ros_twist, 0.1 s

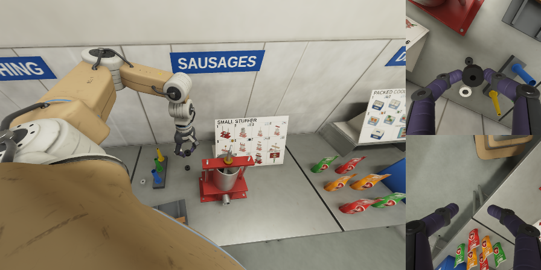R 292 -300 400, 0 0 -100, 17 99 0, 40, tips 0 -29 146, 0 28 146. L 318 351 238, -1 -2 -100, -99 16 0, 26, tips 0 21 145, 0 -21 146. Base. Head 40 45. Camera 77 53 730, 54 46 -71, 65 -76 0

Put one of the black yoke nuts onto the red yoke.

right_twist: {linear: {x: 0.000, y: 0.000, z: 0.000}, angular: {x: 0.00, y: 0.00, z: 0.00}}
right_gripper: {position: 0.040}
right_thumb: {thumb_x: 0.000, thumb_y: 0.000, thumb_z: 0.000}
right_index: {index_x: 0.000, index_y: 0.000, index_z: 0.000}
left_twist: {linear: {x: 0.000, y: -0.144, z: 0.167}, angular: {x: -0.02, y: -0.01, z: -0.64}}
left_gripper: {position: 0.011}
left_thumb: {thumb_x: 0.000, thumb_y: 0.000, thumb_z: 0.000}
left_index: {index_x: 0.000, index_y: 0.000, index_z: 0.000}
cmd_vel: {linear: {x: 0.000, y: 0.000}, angular: {z: 0.00}}
head: {pan: 0.00, tilt: 0.00}
